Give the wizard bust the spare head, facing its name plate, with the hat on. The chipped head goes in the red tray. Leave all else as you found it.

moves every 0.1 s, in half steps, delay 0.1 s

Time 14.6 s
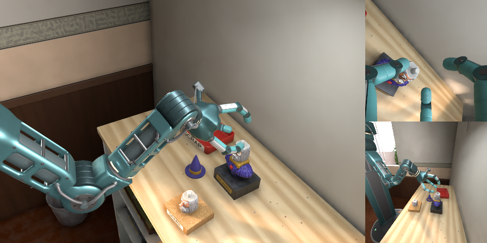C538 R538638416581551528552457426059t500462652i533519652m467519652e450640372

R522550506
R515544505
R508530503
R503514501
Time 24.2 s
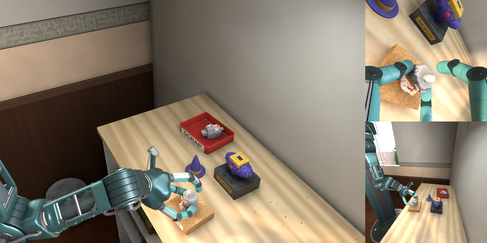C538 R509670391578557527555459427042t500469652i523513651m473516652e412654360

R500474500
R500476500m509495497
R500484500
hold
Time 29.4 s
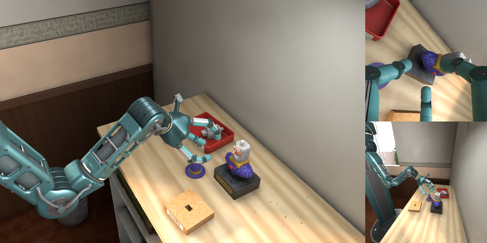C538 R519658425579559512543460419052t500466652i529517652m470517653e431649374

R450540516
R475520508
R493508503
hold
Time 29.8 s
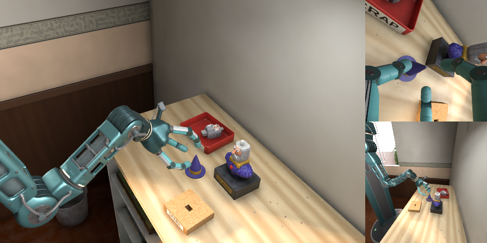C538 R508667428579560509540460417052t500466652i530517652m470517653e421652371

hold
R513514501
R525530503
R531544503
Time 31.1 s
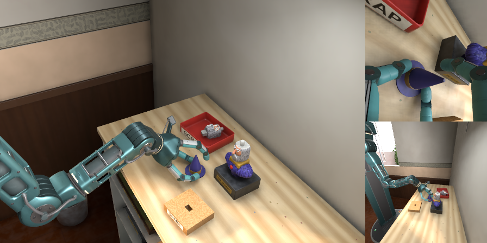C538 R515679429579560509539460417052t500466652i530517652m470517653e423651372

Rt500503499i497498499m504498499
Rt500505498i493496498m507496497
Ri495497498
Rt500506498i494497498m507496498
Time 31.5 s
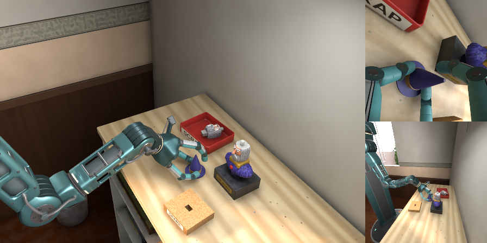C538 R515679429579560509539460417038t500472652i523513651m476514652e423651372

R500490500t500506499m506497499
R500476500i498499500
R502452499
R504428499
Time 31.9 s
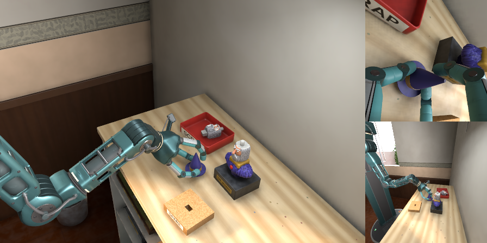C538 R515676429579560509539460417034t500473652i518511650m476514652e423651372

R511408496
R519398493
R530394490
R542398485
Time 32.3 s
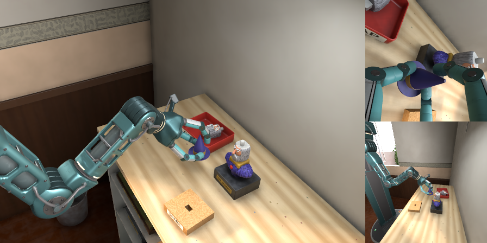C538 R517657428579560509539460417034t500473652i518510650m476514652e429649375

R555408480
R569420472
R580436468
R587456465
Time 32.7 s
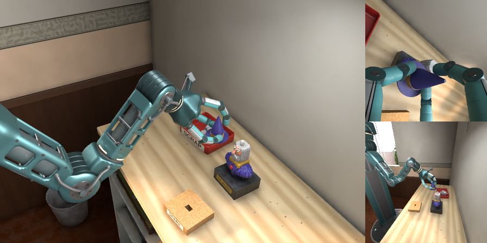C538 R530639423579560509539460417034t500473652i518510650m476514652e444641380

R578480469
R554504478
R526514490
R509508496
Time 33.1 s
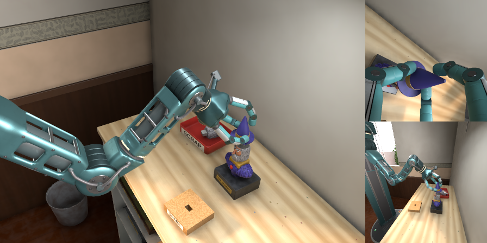C538 R543636418579560509539460417034t500473652i518510650m476514652e456634379

hold
hold
R496508501
R497516503498500501500
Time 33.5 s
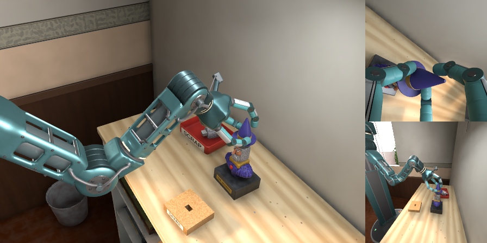C538 R544637417579560509539460417034t500473652i518510650m476514652e456634379

R497518503
R498514501
hold
hold
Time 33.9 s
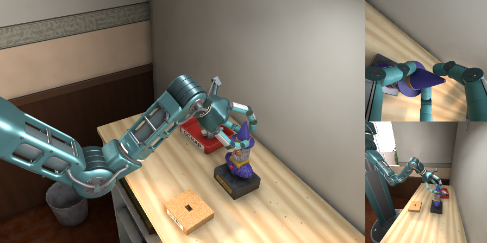C538 R544640418579560508539460417034t500473652i518510650m476514652e454636379

R500500500
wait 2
R500504500
R500510500
R499514498
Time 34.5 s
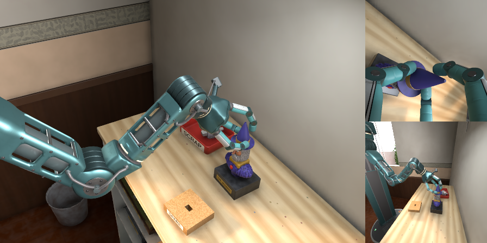C538 R544641418579560508539460417034t500473652i518510650m476514652e454636379

R500512500
R500506500
hold
hold
R500500500t500502499m504498499
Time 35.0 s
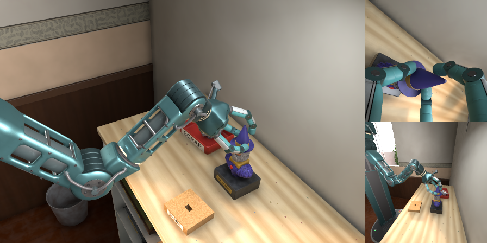C538 R543643418579560508539460417034t500474652i518510650m476514652e453637378

R500498500t500499500m501500500
Ri501501500m499500500
R500494500t500499500i502501500m498501500
R497482499t500498500i503502500m498501500
R493468499t500497500i503502500m498501500
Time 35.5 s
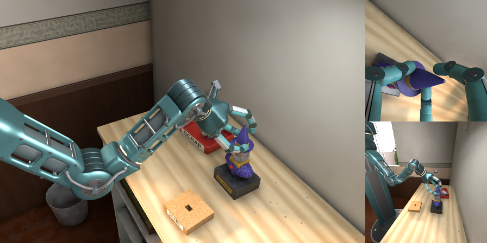C538 R543642418579561508539460417037t500472652i519511650m474515653e453636378

R485452500t500492500i510506501m493504500
R473440498502502499500t500487500i515509502m489506500
R453438495501506497500t500484500i518511502m486508500
R433442495500510496500t500486500i515509501m488507499
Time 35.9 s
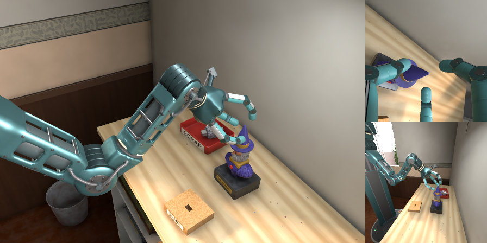C538 R539631417580560508538460417059t500461653i531518652m466520653e455635380

R420454493500510494500i510506500
R417466492500510496500
R432478493501508497500m499501500
R453488495
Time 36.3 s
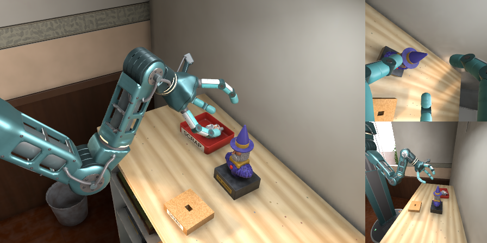C538 R523622416582557503531459414083t500450653i543525652m456525652e450637382

R477496496499502498500
hold
R500500500
hold
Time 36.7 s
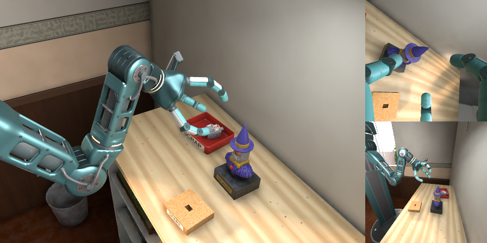C538 R519621415583556502530459414084t500450653i543525652m456525652e448639383

hold
hold
hold
hold
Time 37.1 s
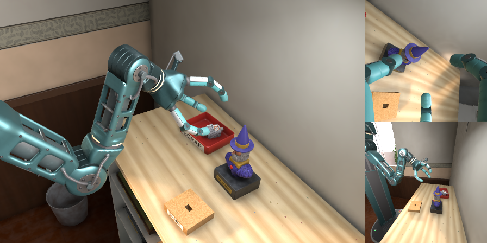C538 R519621415583556502530459414084t500450653i543525652m456525652e448639383

hold
hold
hold
hold
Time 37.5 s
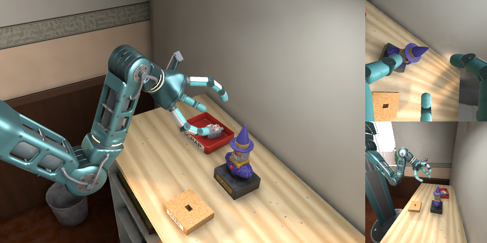C538 R519621415583556502530459414084t500450653i543525652m456525652e448639383

done
